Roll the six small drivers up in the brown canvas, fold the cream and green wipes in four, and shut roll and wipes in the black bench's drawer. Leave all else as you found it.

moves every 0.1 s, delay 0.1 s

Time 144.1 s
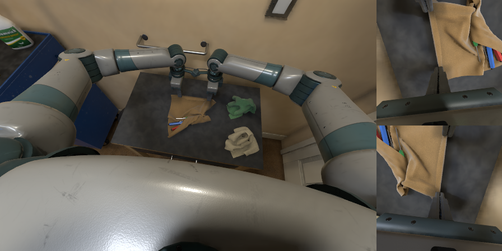C565 R530673370500600500517500599002e599592322 L487673376501600500483500401002e410590343

hold
hold
hold
L500499499500500501514
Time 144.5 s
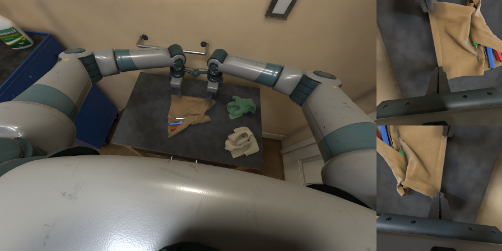C565 R530673370500600500517500599002e599592322 L487673376501600500483500401002e410590343

L500499499500500501513
hold
hold
L500499499500500500515
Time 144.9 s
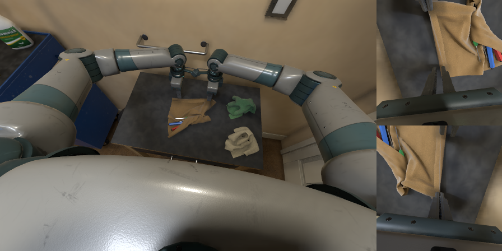C565 R530673370501600500517500598002e599592322 L487673376500600500483500401015e410590344

hold
hold
hold
L500494500
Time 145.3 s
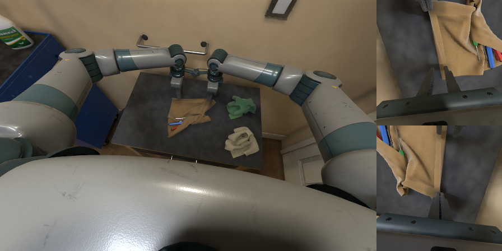C565 R530673370501600500517499599002e599592322 L487673377500600500483500401030e410590344

L499480502
L497472499
L495477488501498500500
L492490473500495500500
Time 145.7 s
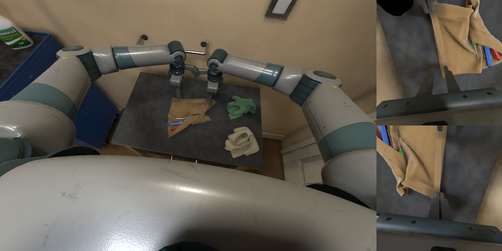C565 R530673370501600500517500599002e599592322 L487667377500600500483500401030e408587344

L490498458500493500500e481503492
L488502448500491500500
L487503442500490500500
L487503441499490501500
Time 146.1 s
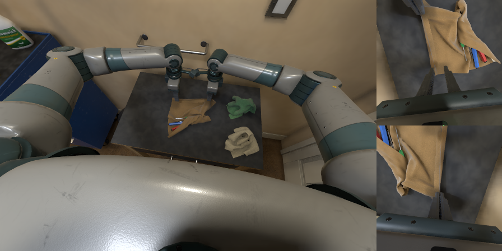C565 R530673370501600500517500599002e599592322 L484666366500600501490501401030e403587342

L487502440499490501500
L487504441499490501500
L488505444499491500500
L489509452499492500500
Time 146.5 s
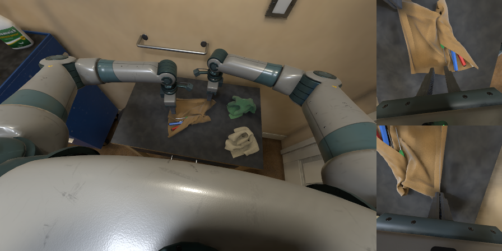C565 R530673370501600500517500599002e599592322 L479667343500600501503501400030e394593335

L493516467
L497522481499497500500
L499526492
L500525497
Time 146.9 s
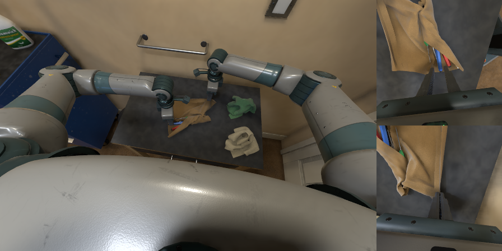C565 R530673370501600500517499599002e599592322 L477672334500600501509501400030e393597332

L500520499e503506498
L500514499
L500510496500500500495
hold
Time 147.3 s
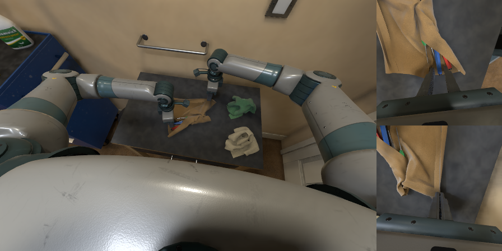C565 R530673370501600500517499599002e599592322 L477678334500600500510500400026e393599331

L501506496500500501495
L501500499
L501499499501500500495
L500499499
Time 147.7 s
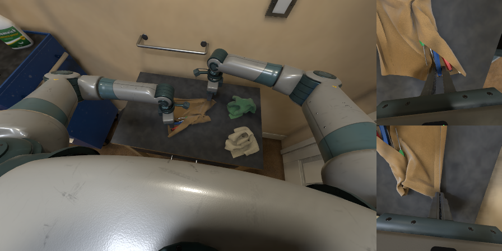C565 R530673370501600500517500599002e599592322 L476680333499600500510500400017e393600331

L500499499500500500495
hold
L500499499500500500495
hold
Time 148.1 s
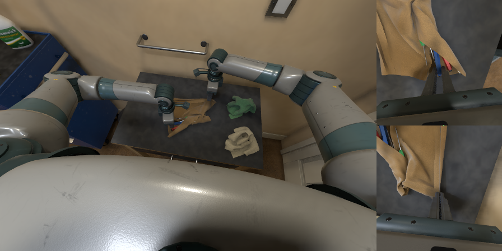C565 R530673370501600500517500599002e599592322 L476680333500600500510500400014e393600331

hold
hold
L497499499
L492499499
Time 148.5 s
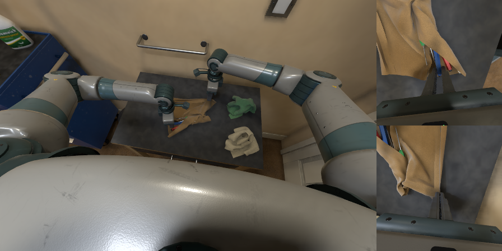C565 R530673370501600500517499599002e599592322 L476680333500600500510500400014e393600331

L486498498
L482498498
L480498497
L479498497
